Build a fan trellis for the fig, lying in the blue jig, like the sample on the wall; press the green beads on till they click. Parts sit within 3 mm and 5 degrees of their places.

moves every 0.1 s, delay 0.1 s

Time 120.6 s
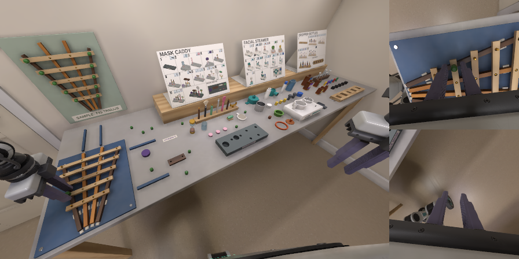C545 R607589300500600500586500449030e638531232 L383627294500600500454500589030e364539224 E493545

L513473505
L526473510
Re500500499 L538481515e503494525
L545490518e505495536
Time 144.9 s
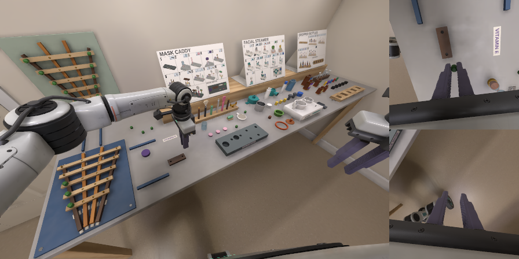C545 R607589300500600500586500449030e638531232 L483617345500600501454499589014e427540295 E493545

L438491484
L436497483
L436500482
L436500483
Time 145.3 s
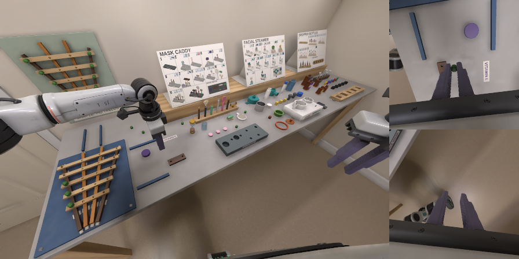C545 R607589300500600500586500449030e638531232 L453614336500600501454499589014e402538285 E493545

L436501483
L436501483
L436501483e463496465
L436500484499500500500
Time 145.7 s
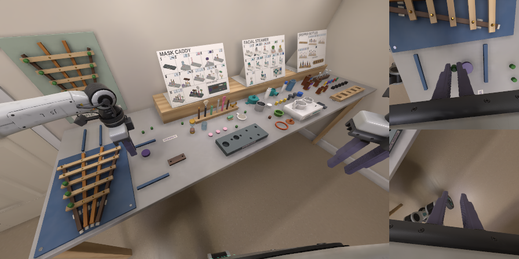C545 R607589300500600500586500449030e638531232 L428614330500600501454500589014e383537270 E493545

L437500484
L437500483
L437500483
L437500484
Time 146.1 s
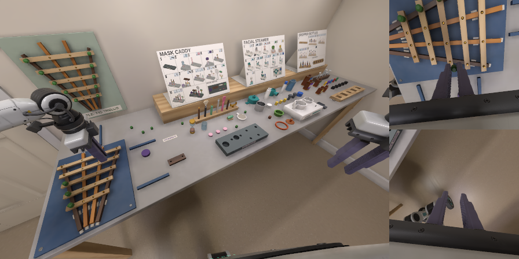C545 R607589300500600500586500449030e638531232 L400614323501600500454500589014e372537253 E493545

L437502484
L438503483
L441508484e492500478
L447514487e495499484
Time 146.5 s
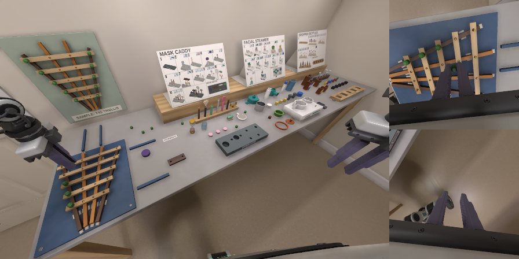C545 R607589301500600500586500449030e638531232 L373616315501600500454501589014e367538241 E493545

L467520492
L487521497
L498514500
hold
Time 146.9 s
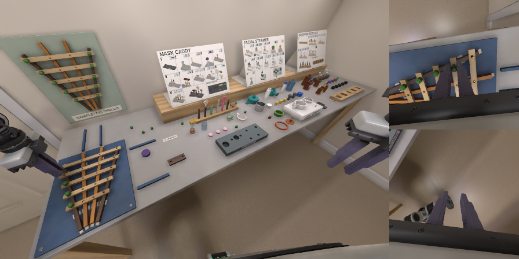C545 R607589300500600500586500449030e638531232 L364624313500600500454500589014e367539240 E493545

hold
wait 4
L501500500
hold
hold
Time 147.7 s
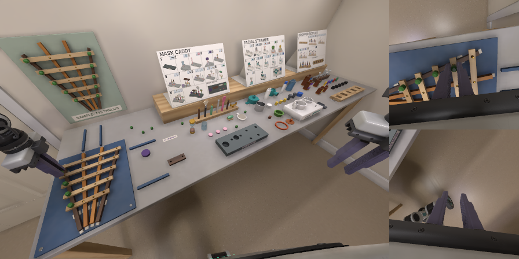C545 R607589300500600500586500449030e638531232 L365624313500600500454500589014e367539240 E493545

hold
L500501499
L500503499
L500504499500500501500
L500504500
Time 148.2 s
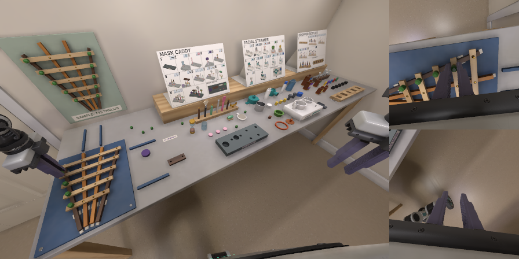C545 R607589300500600500586500449030e638531232 L365625313500600500454500589014e367539240 E493545

L500504500
L500504500
L500504500
L500503500
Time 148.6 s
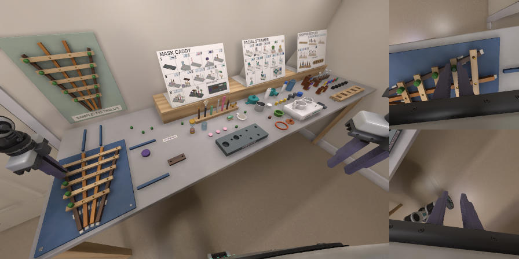C545 R607589300500600500586500449030e638531232 L365627313499600500454500589014e367540240 E493545

L500502500
hold
hold
hold
L500502500
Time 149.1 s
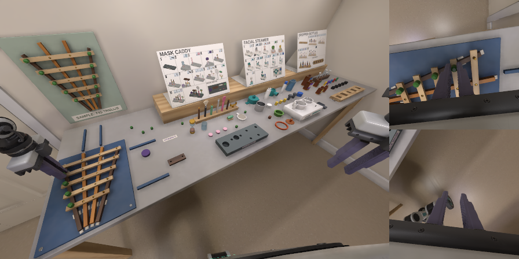C545 R607589300500600500586500449030e638531232 L365627313499600500454500589014e367540240 E493545

L500505500
L500506500
L500507500
hold
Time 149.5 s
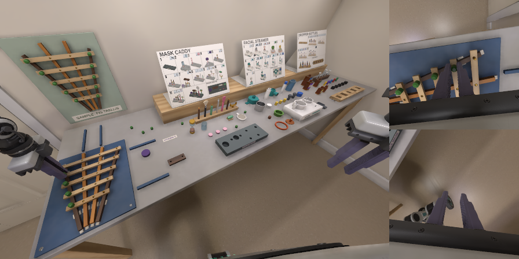C545 R607589301500600500586500449030e638531232 L364628313499600500454500589014e366540241 E493545

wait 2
L500503500
L500500500
L500498500
L501497500
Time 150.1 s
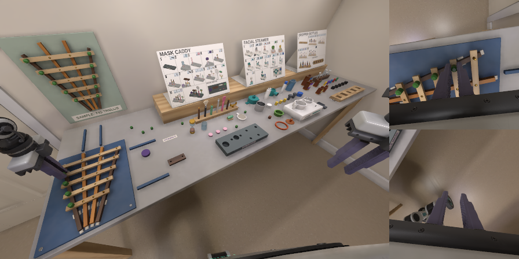C545 R607589300500600500586500449030e638531232 L365627313499600500454500589014e367540241 E493545

L501497500
hold
L500499500
hold
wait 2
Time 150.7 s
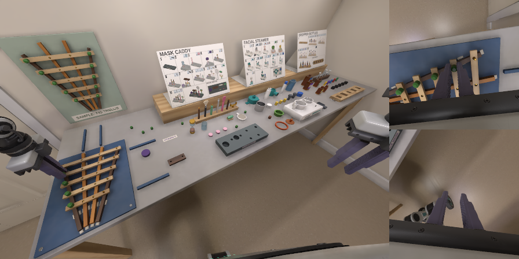C545 R607589300500600500586500449030e638531232 L365627313499600500454500589014e367540240 E493545

L500501500
L500503500500500500516
hold
hold
hold
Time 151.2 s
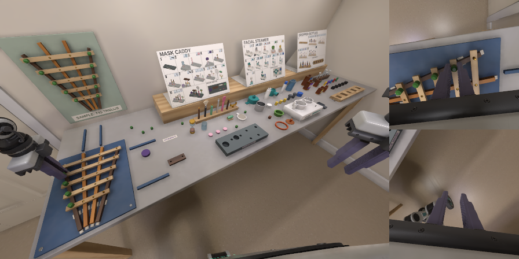C545 R607589300500600500586500449030e638531232 L365627313499600500454500589030e367540240 E493545

hold
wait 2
L500489500
L500477500
L500472500
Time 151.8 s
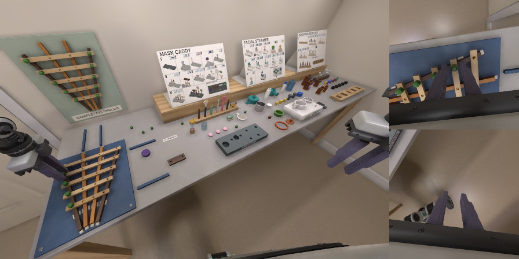C545 R607589300500600500586500449030e638531232 L365624313499600500454500589030e366539239 E493545

L500475500
L500485500
hold
hold
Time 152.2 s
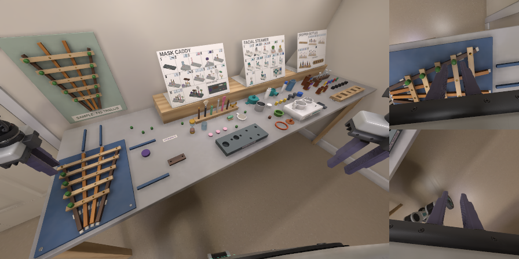C545 R607589300500600500586500449030e638531232 L365616313499600500454500589030e366537238 E493545

L500500500
B501500501
B508500509
B521500524
B535501541
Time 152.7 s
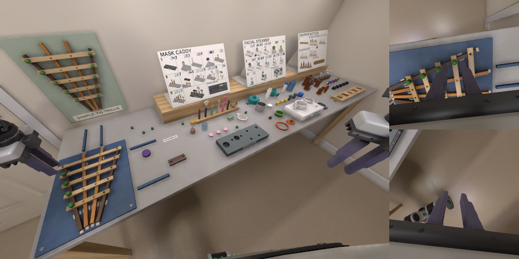C545 R607589301500600501586501449030e638531233 L365615313499600500454499589030e366537239 E493545

R498501503 L499502501 B546502554
L499501500500500499500 B553503563
R499500501 L499501499 B556504567
B555504565
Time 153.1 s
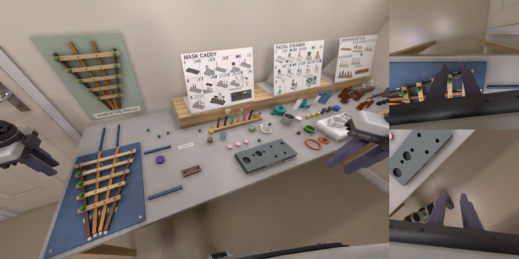C545 R607589301500600500586500449030e638531232 L365615312500600500454500589030e366537238 E493545

B550503559
B540502548
L500499500 B527501533
R501499498 B513500516
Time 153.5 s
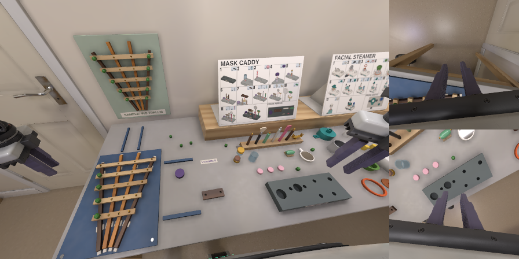C545 R607589301500600500586500449030e638531234 L365616312500600500454500589030e366537237 E493545

R502499497 L502498500
hold
hold
hold
